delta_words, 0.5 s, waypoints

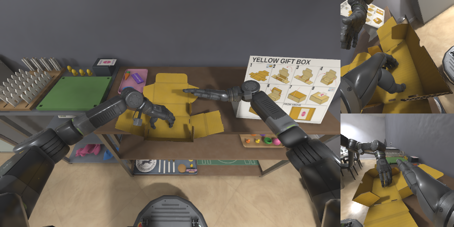R 130 471 415, -63 70 -35, -74 -40 54, 30, tips 57 103 74, 27 143 97, 4 153 102, -17 144 98, -39 120 89. L -40 558 380, 1 100 0, -99 1 -14, 64, tips 15 -8 124, 20 -87 126, 4 -88 125, -12 -89 122, -27 -91 109. Base. Head 0 49. Camera 1395, 0 77 64, 100 0 0

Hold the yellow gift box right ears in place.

R left 33 down 46 away 2 tipnear 13 cw 2 tipleft 5 close 1t498501500i500500500m500500500r500500500l499502497 L left 3 down 14 near 2 tipleft 1 open 2t499502500i500499500m500500501r500500500l500500500 B500500500 E499500
